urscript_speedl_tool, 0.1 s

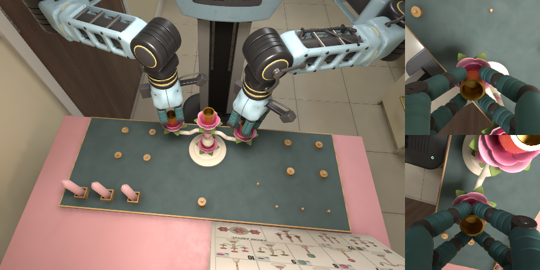R -82 512 341, 0 100 0, 22 0 -98, 0, tips 19 -8 129, 19 8 130, -19 8 130, -19 -8 130. L 106 512 313, 0 100 0, -66 0 -75, 13, tips 19 15 131, 19 -14 131, -19 -14 131, -19 14 131. Base. Camera 696, -1 87 48, 100 1 0

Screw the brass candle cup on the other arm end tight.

speedl(in_tool([-0.001, -0.001, -0.006, 0.01, 0.00, 2.11]), a=5) # right
rq_move(255) # right
set_thumb([0.000, 0.010, -0.005]) # right
set_index([0.000, -0.013, -0.007]) # right
set_middle([0.000, -0.014, -0.005]) # right
set_ring([0.000, 0.013, -0.006]) # right
speedl(in_tool([-0.001, -0.001, 0.003, 0.00, 0.01, -2.04]), a=5) # left
rq_move(214) # left
set_thumb([0.000, 0.000, 0.000]) # left
set_index([0.000, 0.000, 0.000]) # left
set_middle([0.000, 0.010, -0.002]) # left
set_ring([0.000, 0.000, 0.000]) # left
set_base([0.000, 0.000, 0.00])
